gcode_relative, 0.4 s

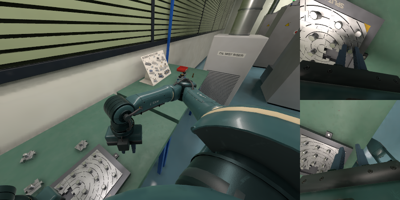R 302 -121 111, 1 0 -100, -60 -80 0, 28. L 290 142 39, 1 0 -100, -40 91 0, 18. Base. Camera 96 -56 496, 62 -52 -59, -64 -77 0

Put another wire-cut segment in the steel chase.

T2 G91 G1 X0.0 Y0.0 Z2.4 A0.0 B0.0 C0.0 S28.4
